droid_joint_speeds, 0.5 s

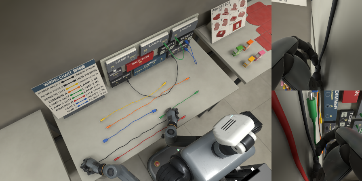R joints -10 8 -60 97 -71 -103 47, 350 -112 6, 6 -78 -62, 97 -11 23, 5, tips 17 32 107, 25 62 109, 6 44 75, -13 40 67. L joints -33 13 15 106 -46 -30 21, 341 591 7, 2 79 -61, -97 -14 -21, 4, tips 17 -32 107, 25 -61 109, 6 -44 75, -13 -40 67. Torso joints 642. Base. Camera 128 351 1279, 37 -22 -90, -51 -86 0

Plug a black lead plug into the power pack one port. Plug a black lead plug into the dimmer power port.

[0.00, 0.00, 0.00, 0.00, 0.00, 0.00, 0.00, 0.95, -0.001, -0.007, 0.000, -0.003, -0.007, 0.000, 0.000, 0.000, 0.000, 0.000, 0.000, 0.000, 0.00, 0.00, 0.00, 0.00, 0.00, 0.00, 0.00, 1.00, 0.000, -0.008, 0.000, -0.001, 0.009, 0.001, 0.000, 0.000, 0.000, 0.000, 0.000, 0.000, 0.000, 0.000, 0.000, 0.000]
